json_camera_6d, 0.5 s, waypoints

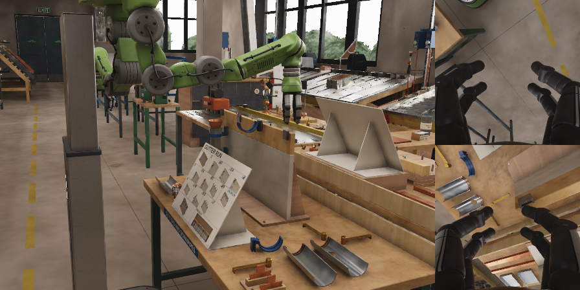R 264 -93 1501, 3 99 17, 6 -17 98, 40, tips 18 -27 146, 18 28 146, -18 28 147, -18 -28 146. L -579 -182 2099, -2 98 22, -98 -7 21, 66, tips 19 41 146, 18 -41 146, -18 -40 147, -18 41 147. Base. Camera 647, 2 -97 -22
{"right": {"position": [0.264, -0.093, 1.501], "rotation": [-0.998, 0.020, 0.062, 0.058, -0.171, 0.984], "gripper": 0.040, "thumb": [0.018, -0.027, 0.146], "index": [0.018, 0.028, 0.146], "middle": [-0.018, 0.028, 0.147], "ring": [-0.018, -0.028, 0.146]}, "left": {"position": [-0.579, -0.182, 2.099], "rotation": [-0.218, 0.209, -0.953, -0.976, -0.066, 0.209], "gripper": 0.066, "thumb": [0.019, 0.041, 0.146], "index": [0.018, -0.041, 0.146], "middle": [-0.018, -0.040, 0.147], "ring": [-0.018, 0.041, 0.147]}, "base": [0.000, 0.000, 0.000]}

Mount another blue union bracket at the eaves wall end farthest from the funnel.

{"right": {"position": [0.256, -0.002, 1.383], "rotation": [-0.858, 0.050, -0.511, -0.508, -0.227, 0.831], "gripper": 0.040, "thumb": [0.018, -0.028, 0.147], "index": [0.018, 0.028, 0.146], "middle": [-0.018, 0.027, 0.147], "ring": [-0.018, -0.028, 0.146]}, "left": {"position": [-0.579, -0.183, 2.098], "rotation": [-0.218, 0.210, -0.953, -0.976, -0.067, 0.209], "gripper": 0.065, "thumb": [0.019, 0.041, 0.146], "index": [0.018, -0.041, 0.146], "middle": [-0.018, -0.040, 0.147], "ring": [-0.018, 0.041, 0.147]}, "base": [0.000, 0.000, 0.000]}
